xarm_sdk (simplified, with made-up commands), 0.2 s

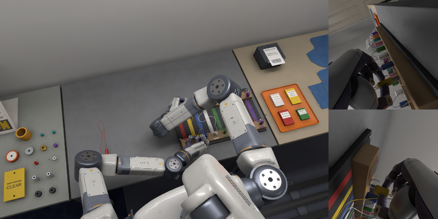R 529 -221 865, -7 -92 -39, 100 -8 0, 4, tips 18 33 106, 18 60 108, 6 45 66, -10 42 60, -21 41 54. L 377 -200 868, 85 -41 -34, 43 90 -1, 2, tips 18 -34 107, 18 -58 108, 6 -45 66, -10 -42 59, -22 -40 53. Base. Camera 44 86 1936, 43 -16 -89, -34 -94 0
right.set_servo_cartesian([528.6, -220.9, 864.9, 179.3, 67.0, 85.0])
right.set_gripper_position(39)
right.move_thumb(17.9, 32.9, 105.8)
right.move_index(18.1, 60.1, 107.6)
right.move_middle(6.2, 44.5, 66.4)
right.move_ring(-9.6, 41.8, 59.6)
right.move_little(-21.1, 40.7, 53.5)
left.set_servo_cartesian([376.6, -200.2, 867.8, -178.1, 69.9, 156.4])
left.set_gripper_position(20)
left.move_thumb(18.2, -33.8, 106.6)
left.move_index(18.3, -57.7, 108.4)
left.move_middle(6.2, -44.6, 65.8)
left.move_ring(-10.1, -41.6, 58.8)
left.move_little(-22.0, -40.2, 53.5)
base.move(0.0, 0.0, 0.0)

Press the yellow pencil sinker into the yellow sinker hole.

right.set_servo_cartesian([528.6, -220.9, 862.9, 179.3, 67.0, 85.0])
right.set_gripper_position(18)
right.move_thumb(17.8, 34.0, 104.9)
right.move_index(19.1, 56.6, 105.7)
right.move_middle(6.2, 44.5, 65.9)
right.move_ring(-9.7, 41.9, 59.7)
right.move_little(-20.8, 40.7, 53.5)
left.set_servo_cartesian([376.7, -200.2, 861.8, -178.1, 69.9, 156.5])
left.set_gripper_position(0)
left.move_thumb(18.6, -37.2, 105.3)
left.move_index(19.4, -54.3, 106.7)
left.move_middle(6.2, -44.7, 66.0)
left.move_ring(-10.2, -41.9, 58.3)
left.move_little(-21.7, -40.2, 53.6)
base.move(0.0, -0.1, 0.0)
